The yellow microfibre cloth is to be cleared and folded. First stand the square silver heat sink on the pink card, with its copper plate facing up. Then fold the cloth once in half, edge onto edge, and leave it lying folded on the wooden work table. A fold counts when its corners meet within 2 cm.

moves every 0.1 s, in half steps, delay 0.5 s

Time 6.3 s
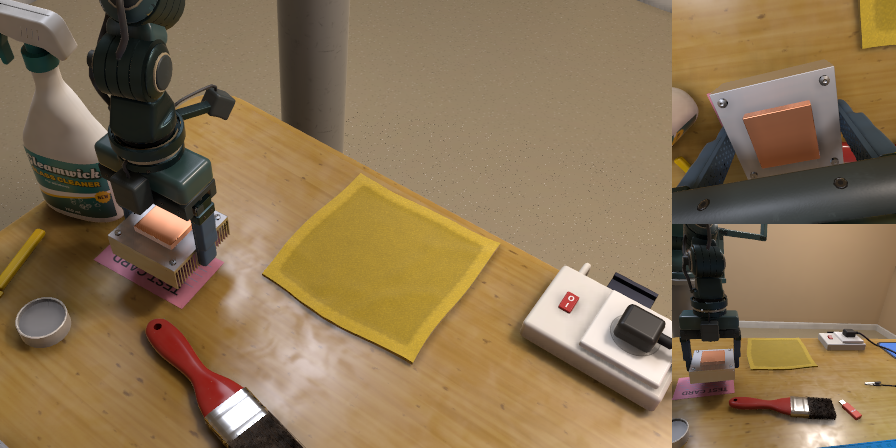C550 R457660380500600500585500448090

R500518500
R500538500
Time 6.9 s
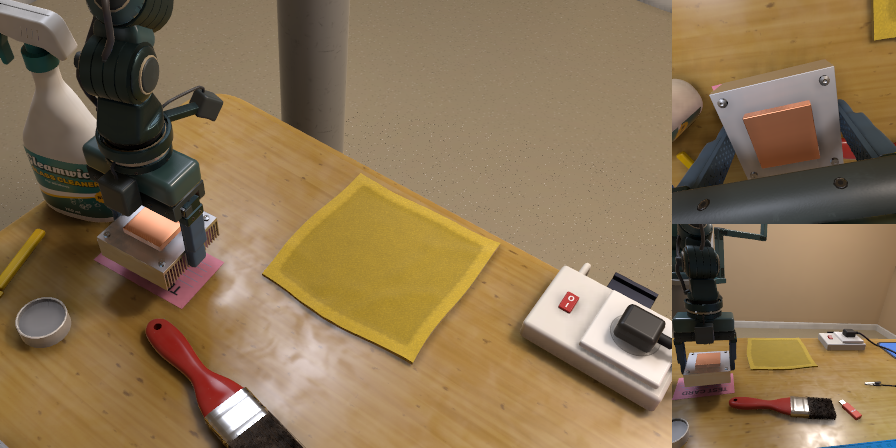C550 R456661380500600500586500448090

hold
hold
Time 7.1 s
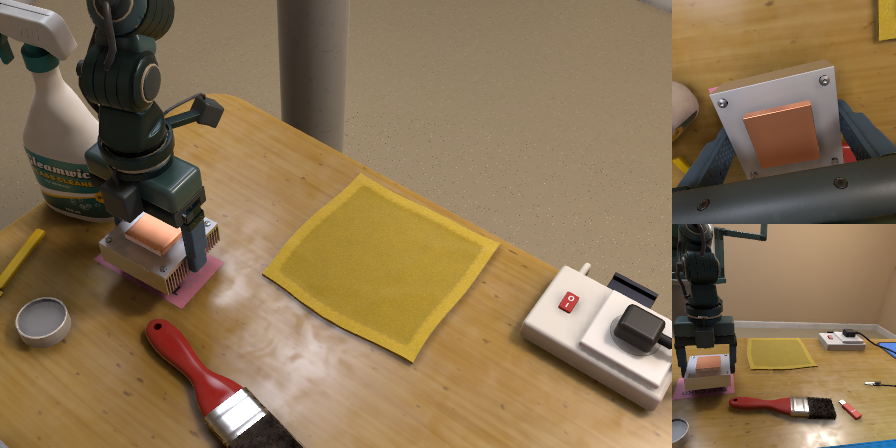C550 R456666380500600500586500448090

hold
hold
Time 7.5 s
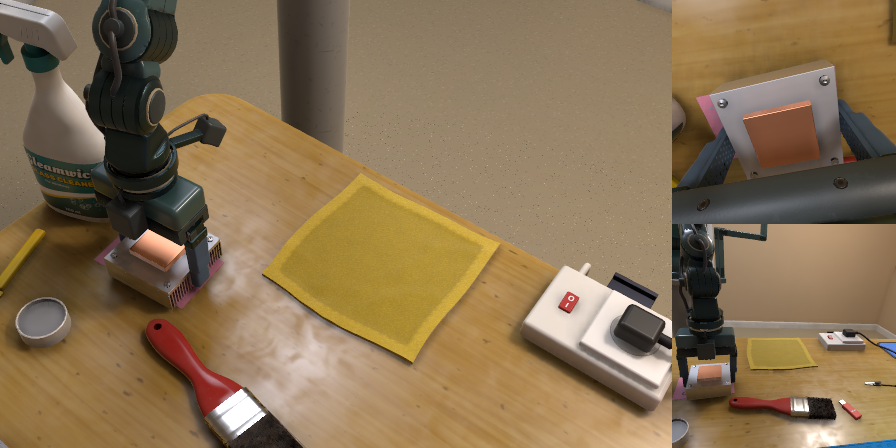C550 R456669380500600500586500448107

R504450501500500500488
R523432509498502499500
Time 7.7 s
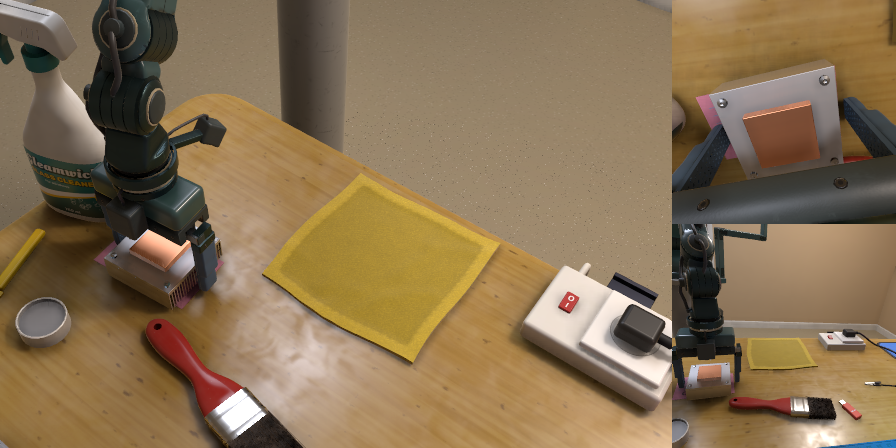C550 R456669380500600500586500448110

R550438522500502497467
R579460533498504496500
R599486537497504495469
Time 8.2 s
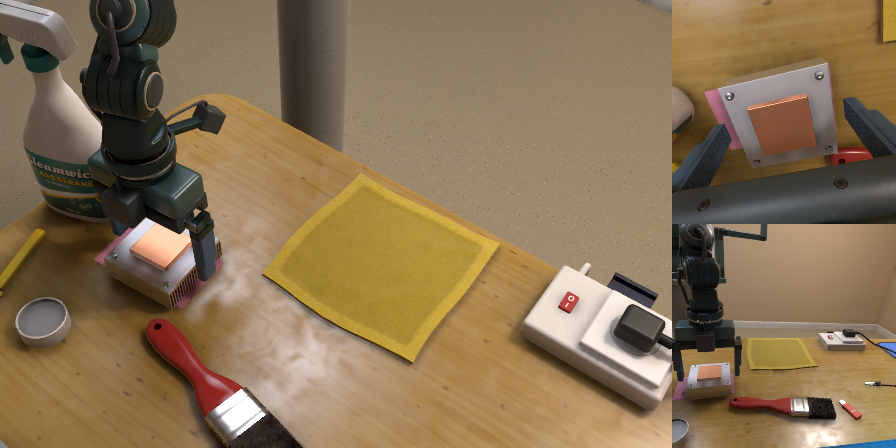C550 R458662380500600499585499448107

R606522543497504492500
R600526540497504492486
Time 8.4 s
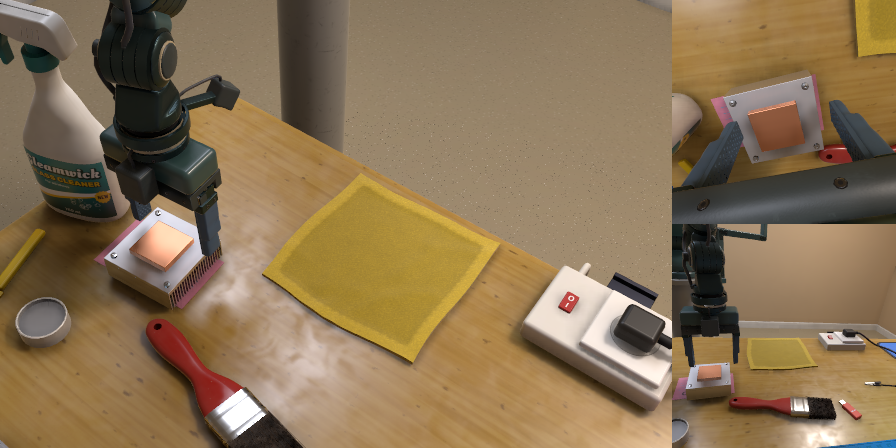C550 R464657383501600499585498447077

R578522532
R557516525498502496500
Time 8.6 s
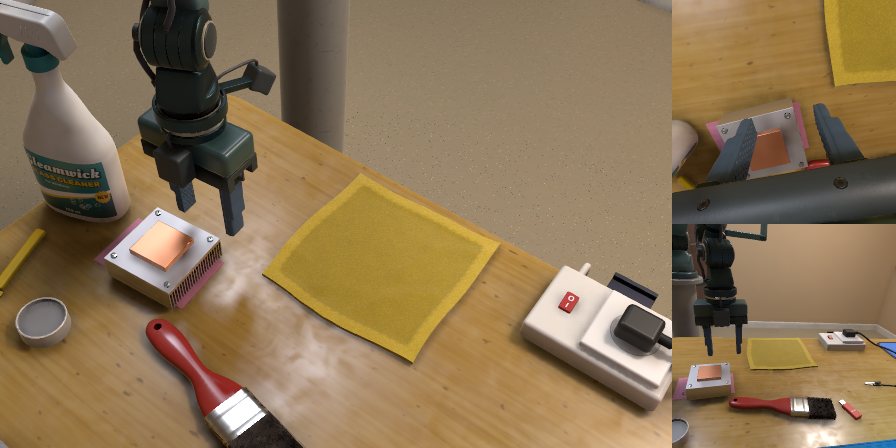C550 R475657387503600497584496445054

R529508512
hold
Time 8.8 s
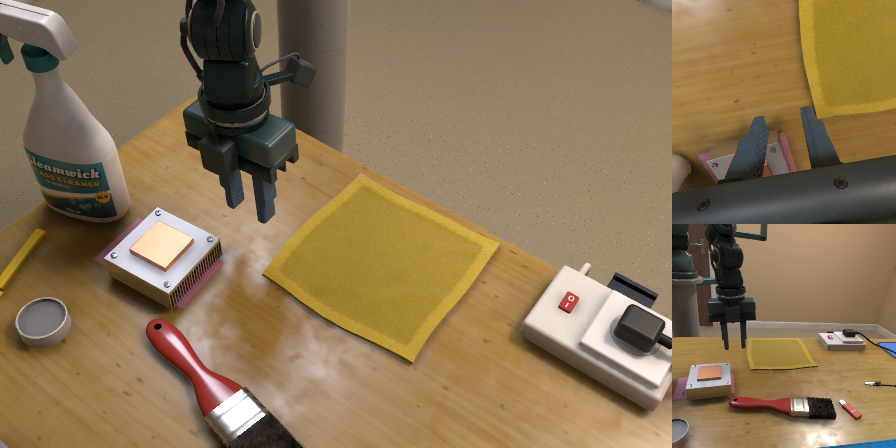C550 R486659391506600496583493444030

hold
hold
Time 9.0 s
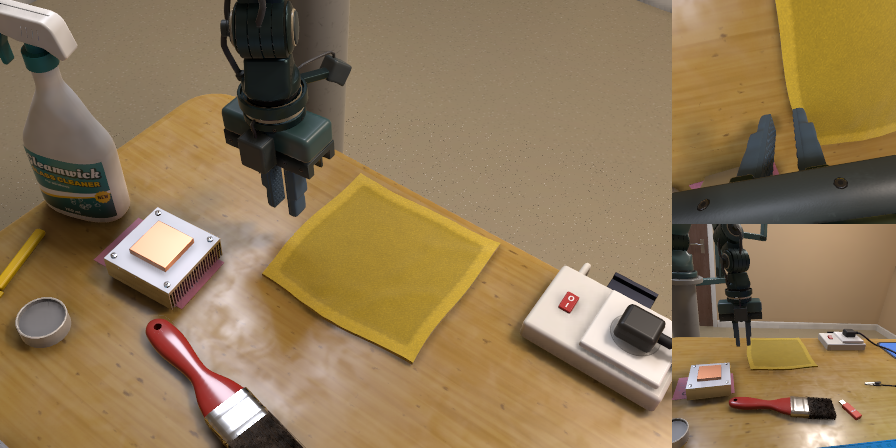C550 R494662395508600495582491443019

R496516502
R495532503
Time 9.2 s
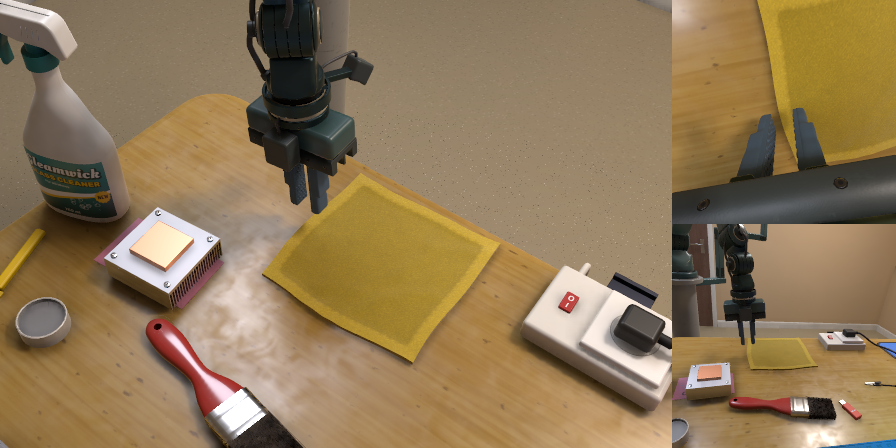C550 R497663396508599494582490443019

R495536503
R497530500
R498522499
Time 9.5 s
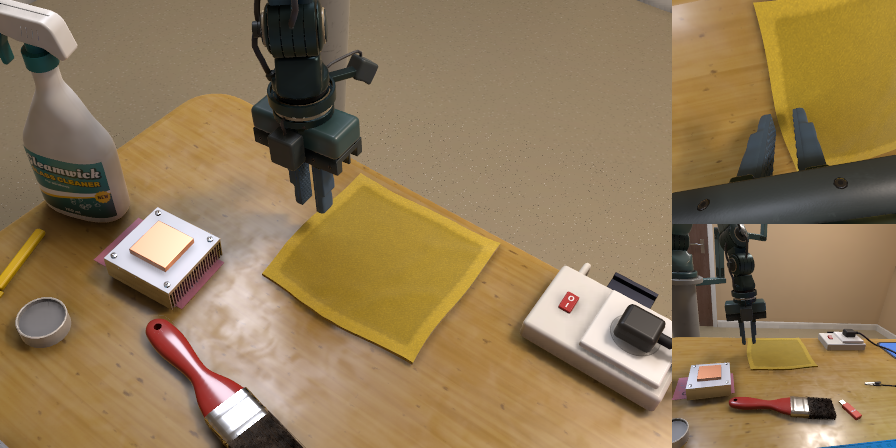C550 R498663396509599494582490443019

R500520500
hold
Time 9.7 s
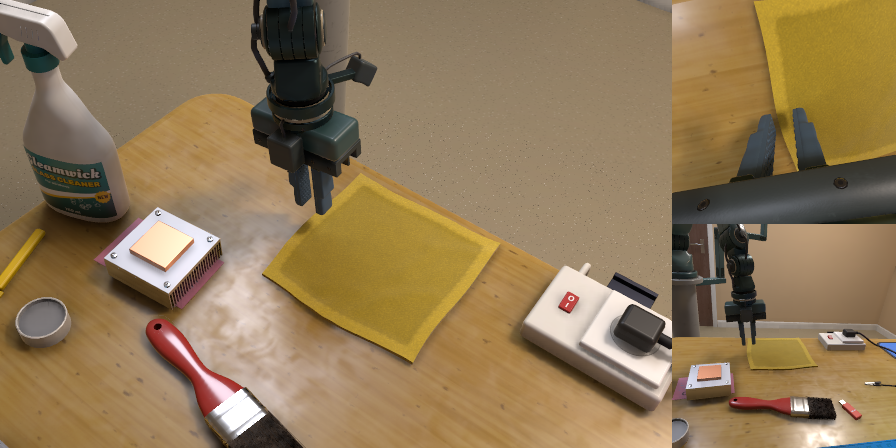C550 R497665397509599494582490443019

hold
hold
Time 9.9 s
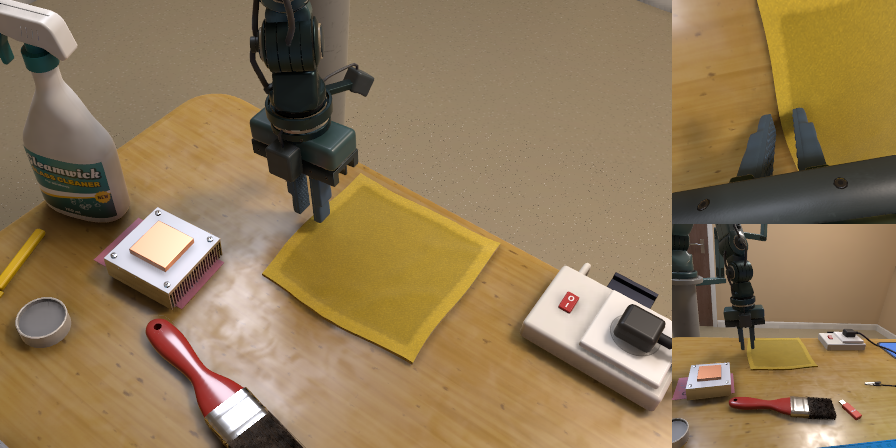C550 R497669397509599494582490443019

R500502500500502500481
hold
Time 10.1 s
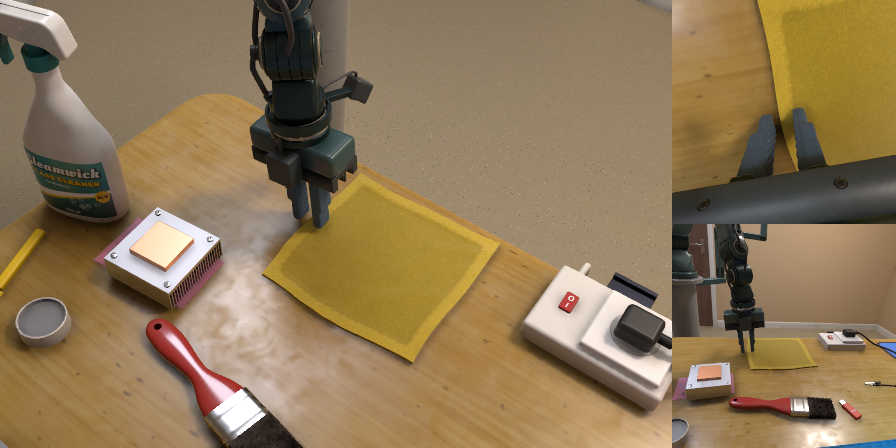C550 R497670397509599494582490443019

hold
hold
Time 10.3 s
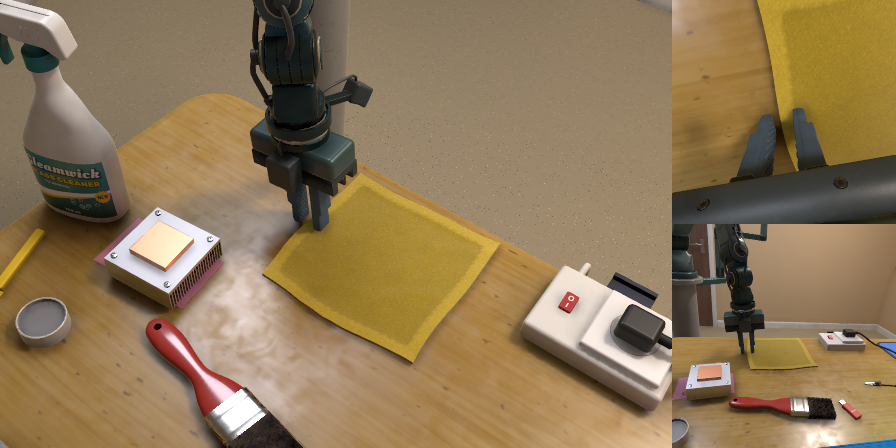C550 R497671397509599494582490443019

hold
hold
hold
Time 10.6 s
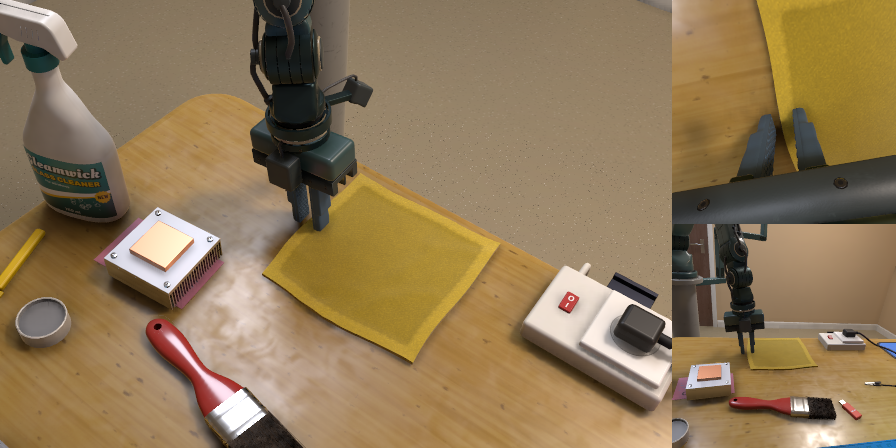C550 R497671397509599494581490442018

hold
R508486499503500503500
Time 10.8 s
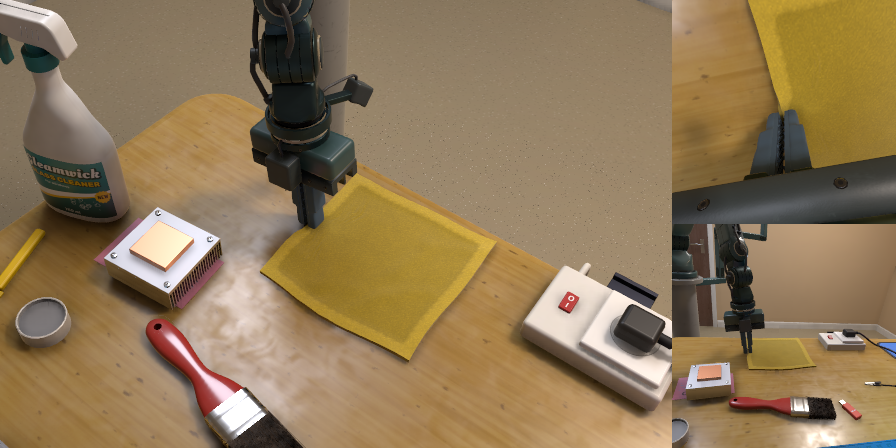C550 R497670396509599494581489442003

R518464491505500507500
R535448477507498511500
R547446466510498513500
R559456458513500516500
R566470454513500519500
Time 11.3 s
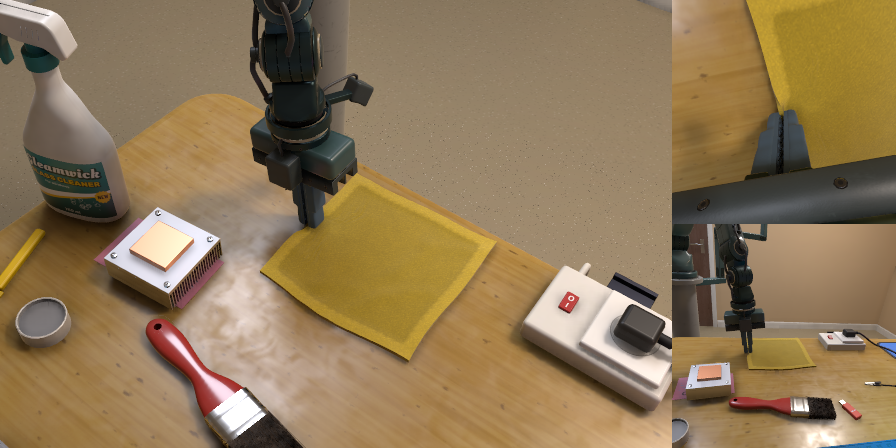C550 R497670396509599494581489442003

R571488450513500519500
R571500450511500518500
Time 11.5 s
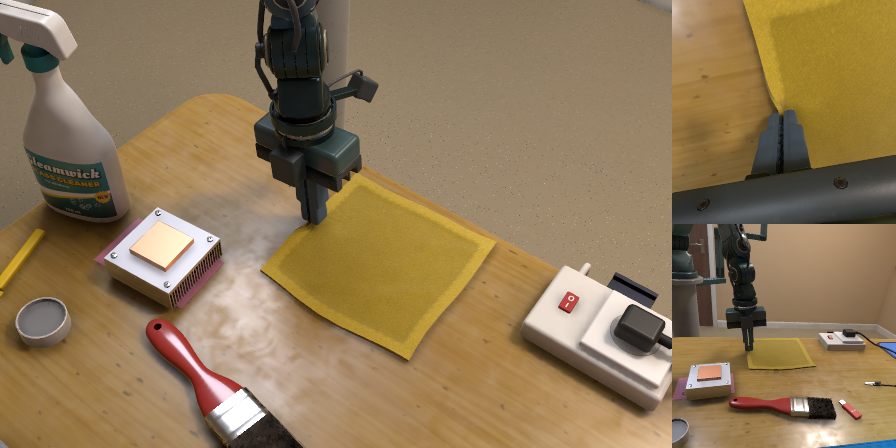C550 R499666395506600495581492442003

R571510450508500512500
R570518452506500508500
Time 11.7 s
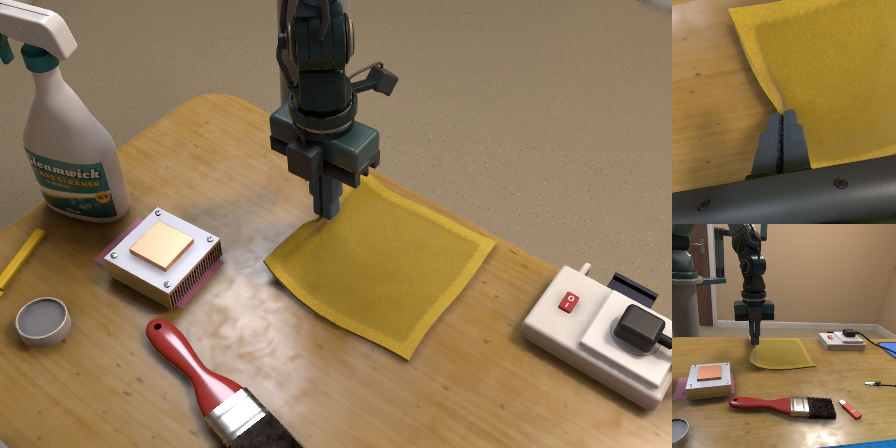C550 R504661392501600499582498443003

R566524454503500505500
R559528458502500504500
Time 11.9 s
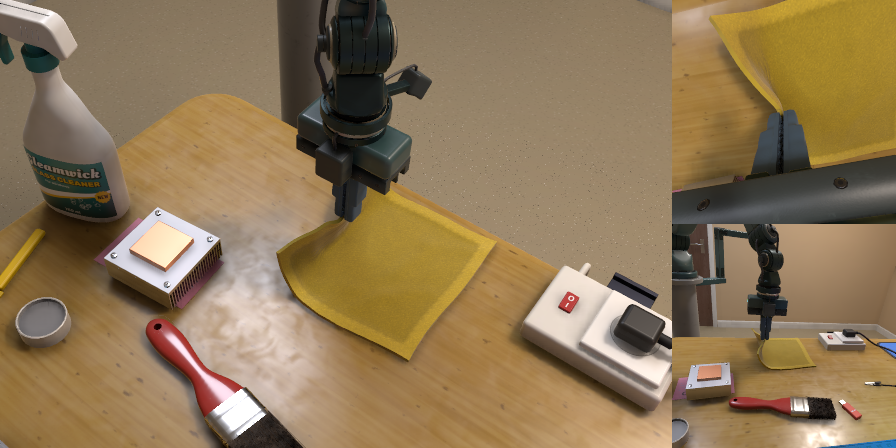C550 R509659388497600502582504443003

R548528465
R542526470
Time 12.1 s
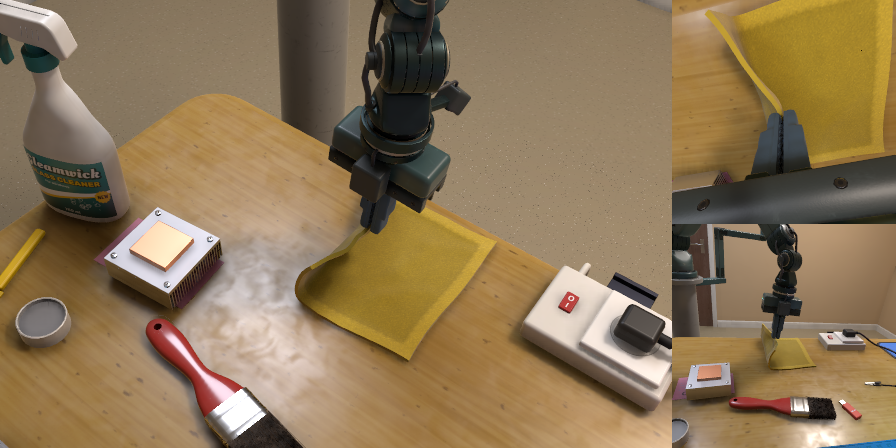C550 R518659382490599507581513443003

R535524475500500500500
R528520479
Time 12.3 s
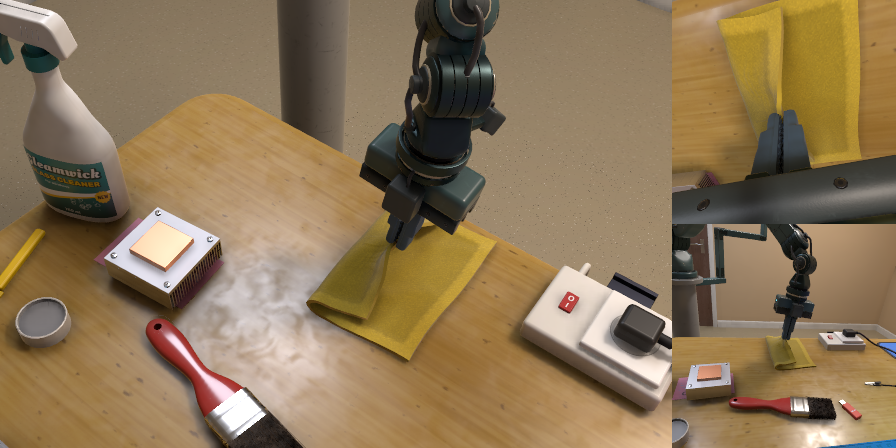C550 R524660378487599509581516443003

R516512487
R507504495
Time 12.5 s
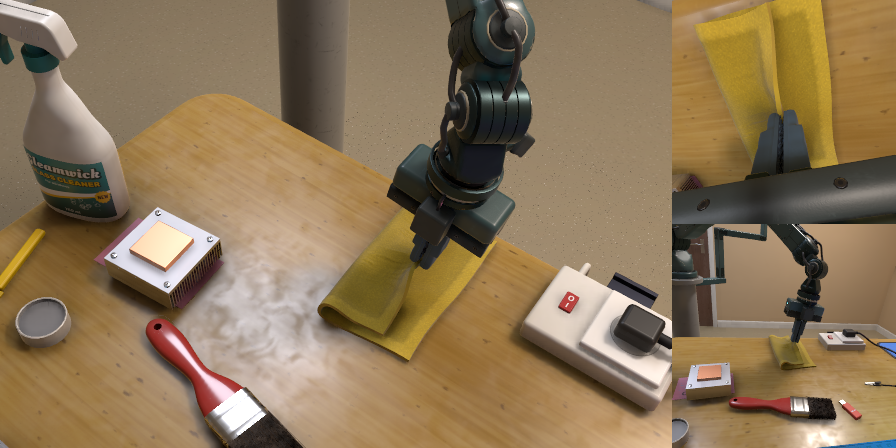C550 R530663374486599510581517443003

hold
hold
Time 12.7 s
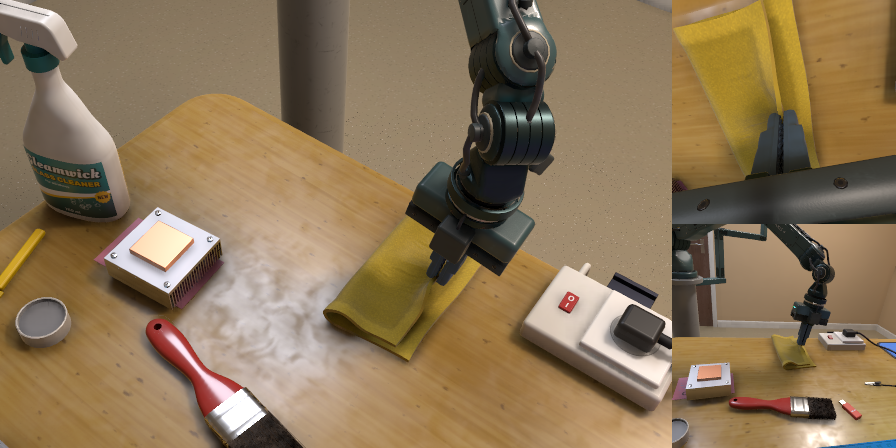C550 R534666371486599510581517443003

R500500500500500500530
hold
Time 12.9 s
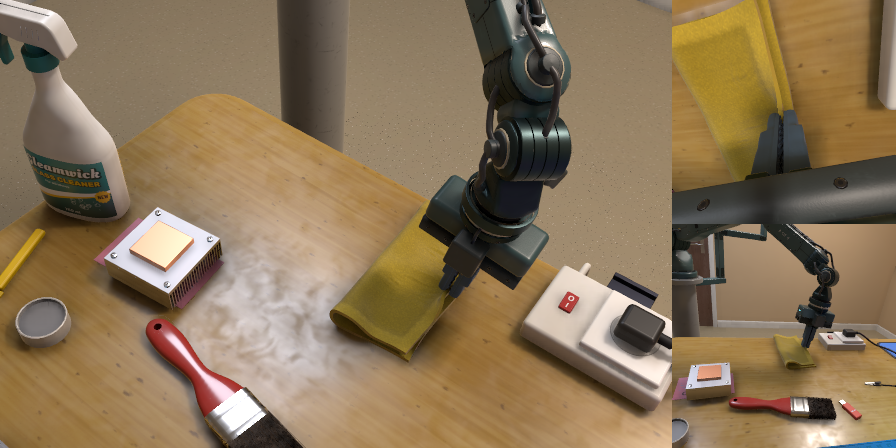C550 R536667369486598510580517443003

hold
hold
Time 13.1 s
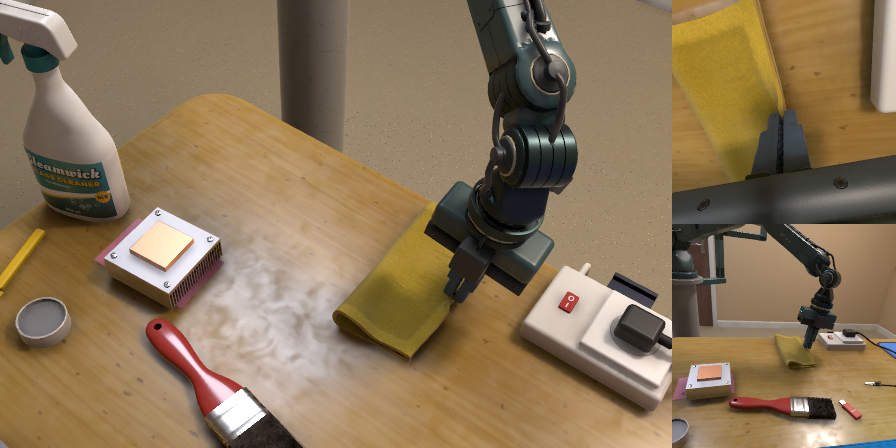C550 R537668369486599510581517443003

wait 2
R500496500500500500513
R500472500
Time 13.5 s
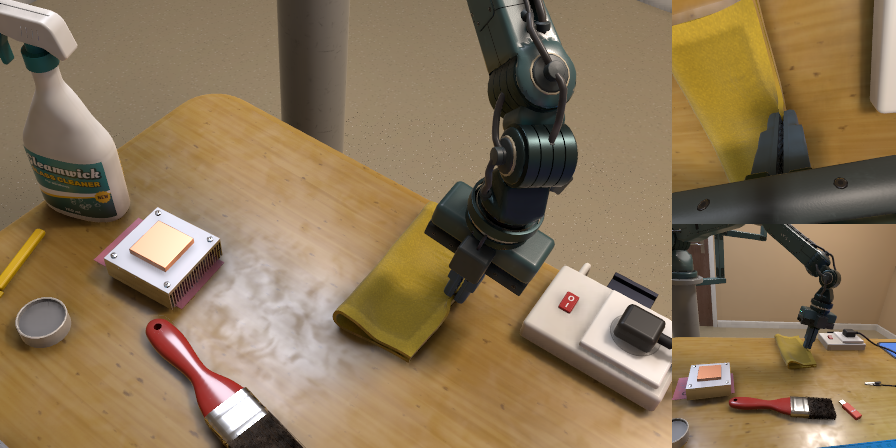C550 R537668369486599510581517443005

R500444500498500496540
R500412500492500488540
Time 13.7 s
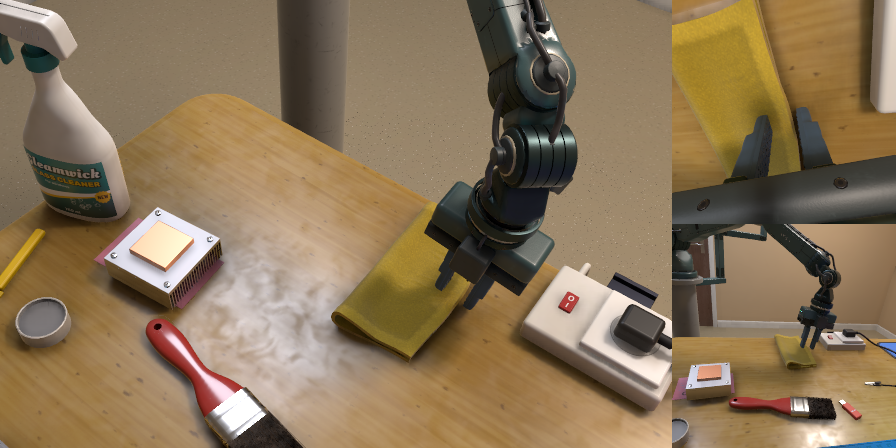C550 R537668369486599510581517443033

R500400500487500481540
R500408500486500480525
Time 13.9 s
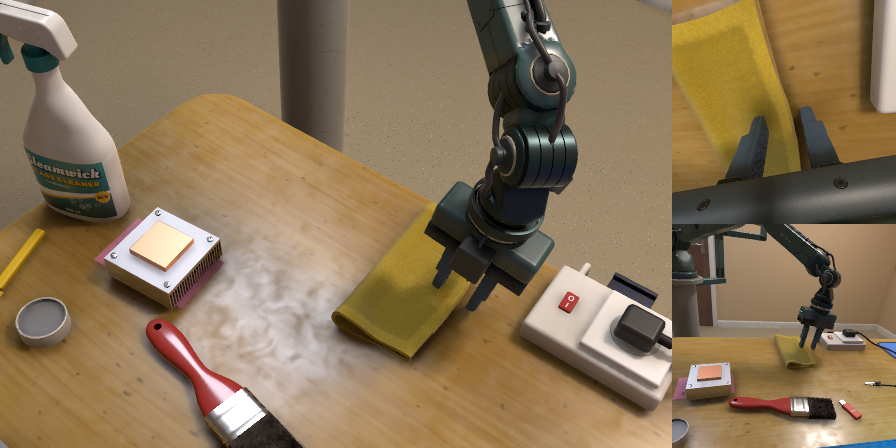C550 R537668369486599510581517443043

R500434500490500484500
R500462500
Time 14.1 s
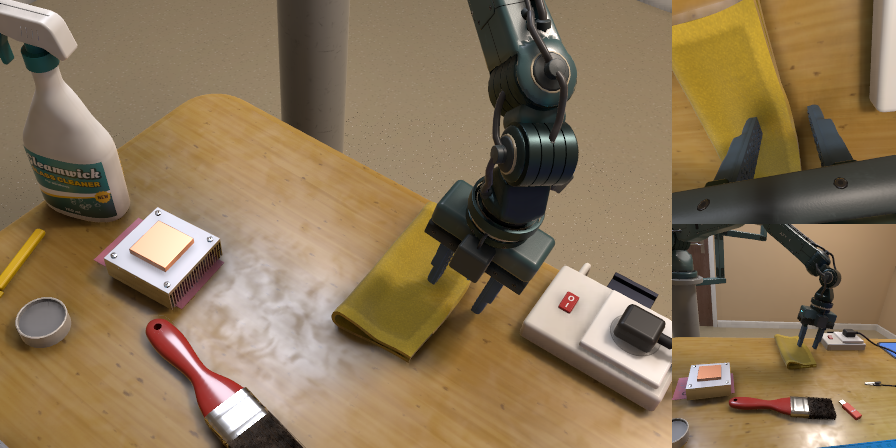C550 R537665369486599510581517443056

R500486500498500496500
hold
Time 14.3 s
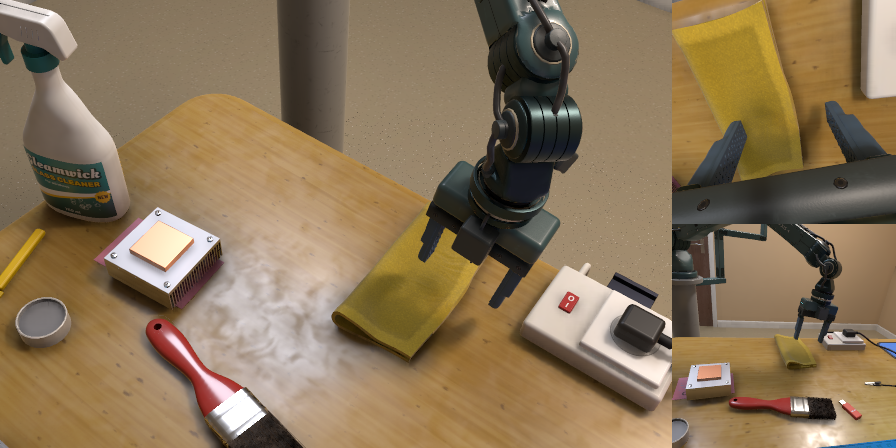C550 R537656369491599506581511443086

hold
hold
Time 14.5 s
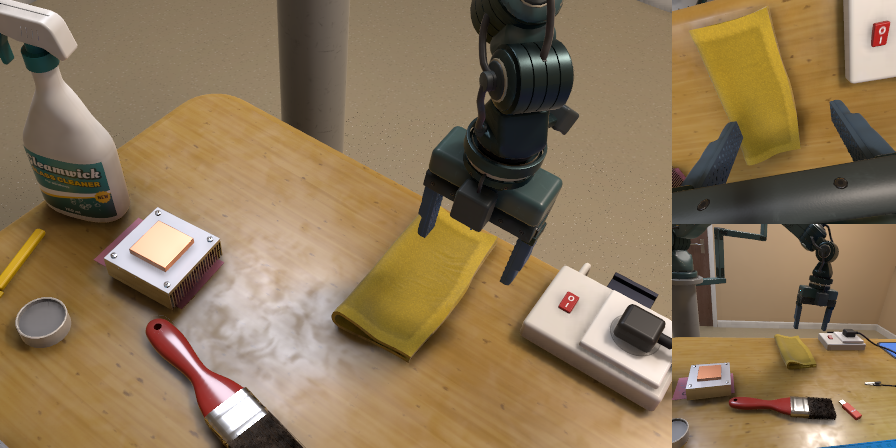C550 R537647369497600502582503443086

hold
hold
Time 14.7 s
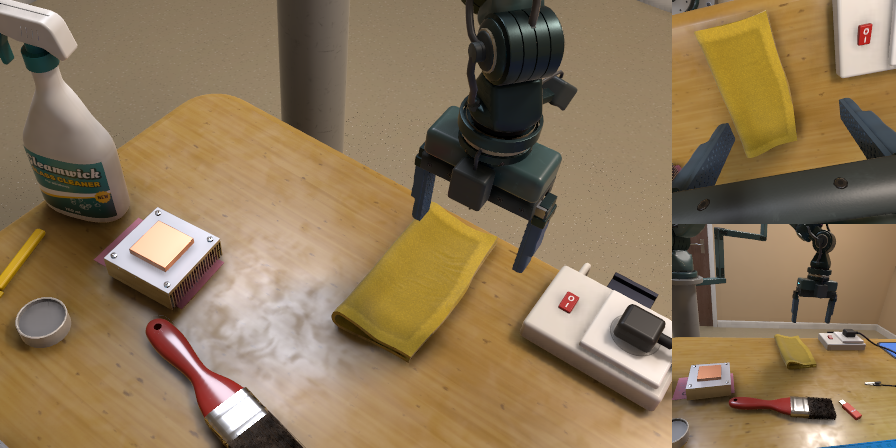C550 R537644369500600500582500443110

hold
hold
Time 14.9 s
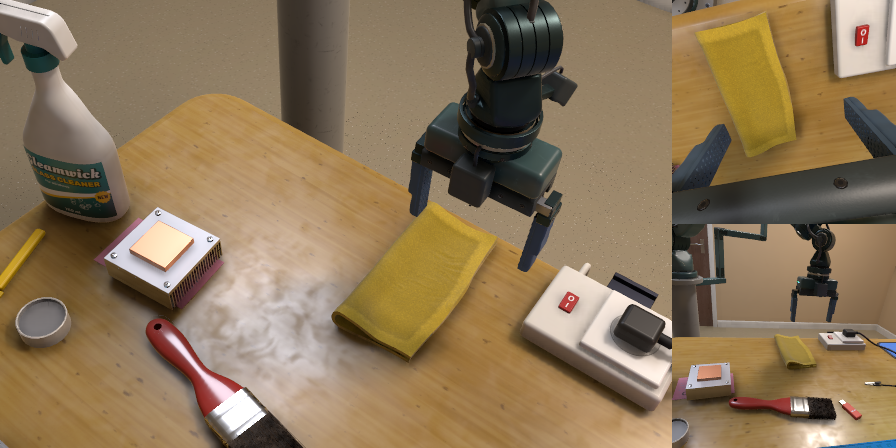C550 R537644369500600500582500443110

hold
hold
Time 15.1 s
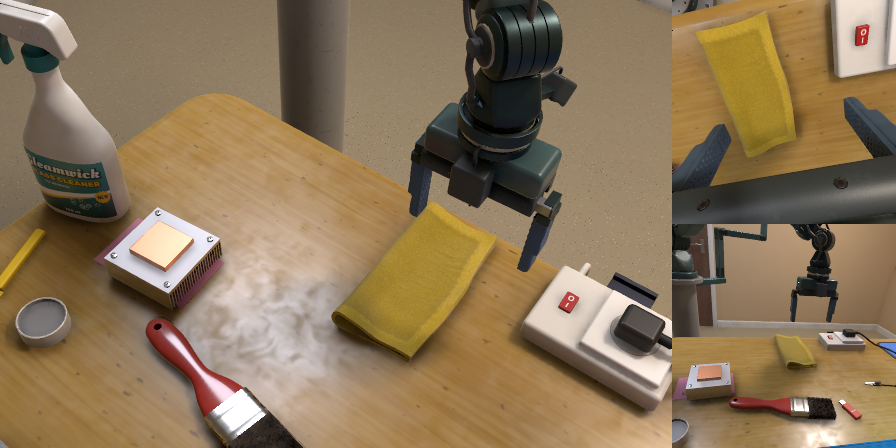C550 R537644369500600500582500443110

hold
hold
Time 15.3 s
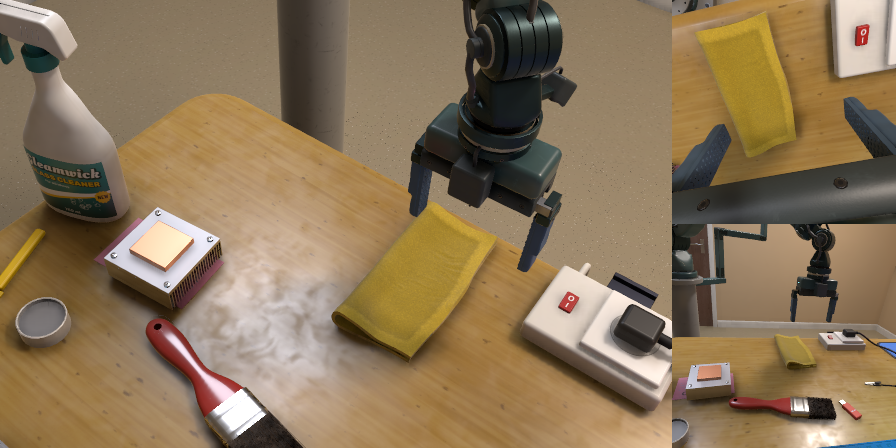C550 R537644369500600500582500443110

hold
hold
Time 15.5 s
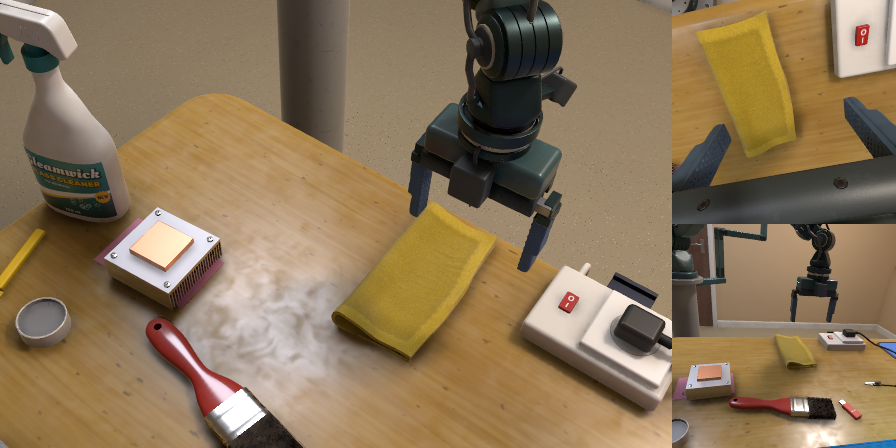C550 R537644369500600500582500443110

hold
hold
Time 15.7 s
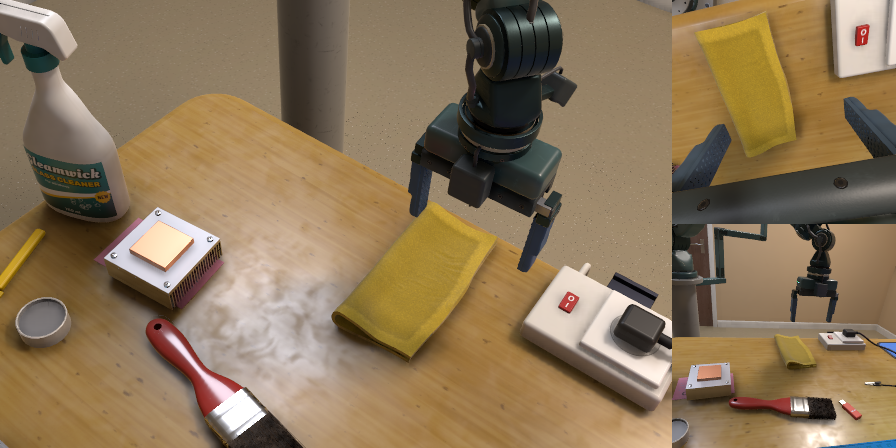C550 R537644369500600500582500443110

done
